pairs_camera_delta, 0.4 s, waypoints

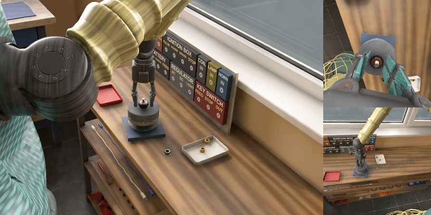R -65 -30 1437, -3 84 54, 100 0 5, 44. Base. Camera 898, 2 -84 -55

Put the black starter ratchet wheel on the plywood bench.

position x=+0 y=+3 z=+0 rotation rx=+0.3 ry=+0.0 rz=+0.0 grip=-40
